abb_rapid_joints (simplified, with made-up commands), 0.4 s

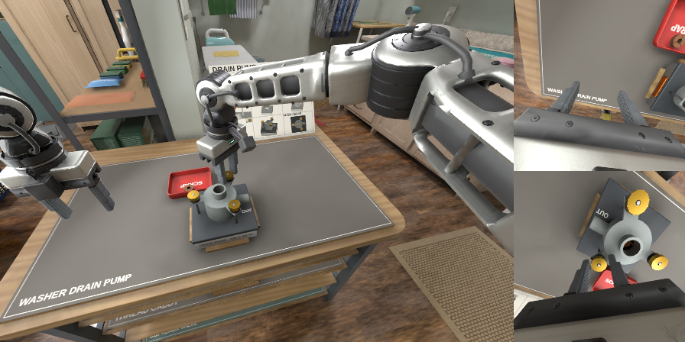R joints 102 7 -110 71 -72 77 14, 500 -8 125, 0 0 -100, -71 70 0, 33. L joints 95 61 -94 106 -88 89 -131, 429 282 142, 0 0 -100, 7 -100 0, 70. Torso joints 367. Base. Camera 122 -15 467, 73 -13 -67, -18 -98 0
T_ROB_R: MoveAbsJ [101.7,7.4,-110.1,71.4,-72.5,76.6,14.5], v10, fine, tool0;
T_ROB_R: g_MoveTo 33.3;
T_ROB_L: MoveAbsJ [94.7,60.9,-94.1,106.3,-87.8,89.2,-130.7], v10, fine, tool0;
T_ROB_L: g_MoveTo 69.6;
Set_torso [367.4];
Set_base [0.0,0.0,0.0];

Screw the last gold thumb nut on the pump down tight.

T_ROB_R: MoveAbsJ [101.7,7.4,-110.2,71.4,-72.5,76.6,14.6], v10, fine, tool0;
T_ROB_R: g_MoveTo 0.3;
Set_base [-0.2,0.0,0.0];
